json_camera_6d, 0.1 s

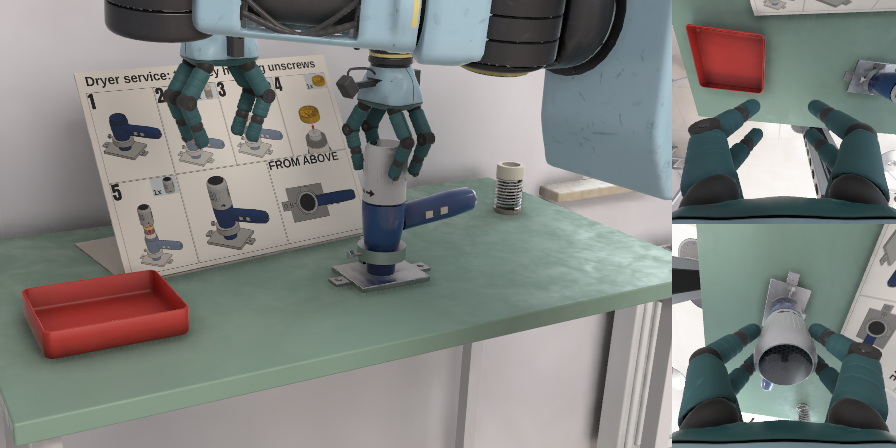R 68 -82 1240, -3 95 32, -69 -25 68, 49, tips 19 -32 130, 19 33 131, -19 34 131, -19 -33 131. L -137 -111 1081, -3 95 32, 83 -16 54, 49, tips 19 33 131, 19 -33 131, -19 -33 131, -19 33 131. Base. Camera 477, 3 -95 -32
{"right": {"position": [0.068, -0.082, 1.240], "rotation": [-0.721, 0.200, -0.663, -0.692, -0.245, 0.679], "gripper": 0.049, "thumb": [0.019, -0.032, 0.130], "index": [0.019, 0.033, 0.131], "middle": [-0.019, 0.034, 0.131], "ring": [-0.019, -0.033, 0.131]}, "left": {"position": [-0.137, -0.111, 1.081], "rotation": [-0.560, -0.275, 0.781, 0.828, -0.157, 0.538], "gripper": 0.049, "thumb": [0.019, 0.033, 0.131], "index": [0.019, -0.033, 0.131], "middle": [-0.019, -0.033, 0.131], "ring": [-0.019, 0.033, 0.131]}, "base": [0.000, 0.000, 0.000]}

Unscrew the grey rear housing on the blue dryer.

{"right": {"position": [0.069, -0.083, 1.240], "rotation": [-0.988, 0.023, -0.154, -0.153, -0.315, 0.937], "gripper": 0.061, "thumb": [0.018, -0.038, 0.131], "index": [0.019, 0.040, 0.131], "middle": [-0.019, 0.039, 0.131], "ring": [-0.019, -0.038, 0.131]}, "left": {"position": [-0.137, -0.111, 1.081], "rotation": [-0.560, -0.274, 0.782, 0.828, -0.156, 0.539], "gripper": 0.050, "thumb": [0.019, 0.033, 0.131], "index": [0.019, -0.033, 0.132], "middle": [-0.019, -0.033, 0.132], "ring": [-0.019, 0.032, 0.131]}, "base": [0.000, 0.000, 0.000]}
